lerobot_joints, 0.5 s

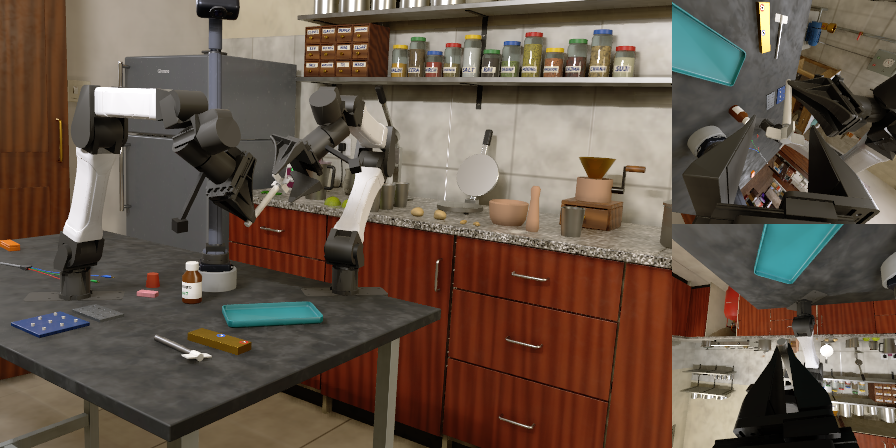R joints 42 17 74 70 38 -79, 287 49 212, -37 72 -59, -81 -56 -18, 11. L joints 36 -44 116 60 63 -104, 233 128 271, 27 -76 -60, 34 -51 79, 70. Camera 1540 -62 412, -96 22 -16, 21 98 4
{"right_j1.pos": 42.1, "right_j2.pos": 16.5, "right_j3.pos": 73.8, "right_j4.pos": 70.3, "right_j5.pos": 38.5, "right_j6.pos": -78.5, "right_grip.pos": 14, "left_j1.pos": 35.6, "left_j2.pos": -44.0, "left_j3.pos": 116.2, "left_j4.pos": 59.7, "left_j5.pos": 62.9, "left_j6.pos": -104.0, "left_grip.pos": 93}

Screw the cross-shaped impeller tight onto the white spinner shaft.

{"right_j1.pos": 42.2, "right_j2.pos": 16.5, "right_j3.pos": 73.8, "right_j4.pos": 70.3, "right_j5.pos": 38.5, "right_j6.pos": -78.5, "right_grip.pos": 8, "left_j1.pos": 35.9, "left_j2.pos": -49.4, "left_j3.pos": 122.1, "left_j4.pos": 47.0, "left_j5.pos": 61.5, "left_j6.pos": -69.0, "left_grip.pos": 93}
